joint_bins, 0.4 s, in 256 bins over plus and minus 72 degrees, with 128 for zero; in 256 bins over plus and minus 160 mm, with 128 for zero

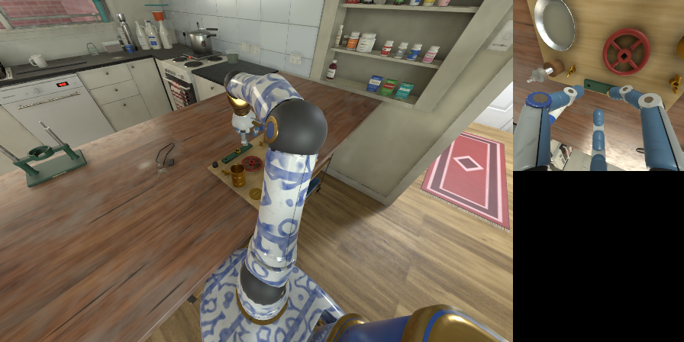R joints 77 20 52 90 -28 63 -86, 453 -328 128, 16 -27 -95, 40 90 -19, 40, tips 0 -33 146, 22 13 145, -22 13 145. Torso joints 420. Base. Head -46 46. Camera -5 93 556, 48 -50 -72, -72 -69 0

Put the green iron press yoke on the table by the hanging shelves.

102 151 126 111 103 147 116 91 128 126 129 133 130 129 124 130 129 127 128 128 128 128 128
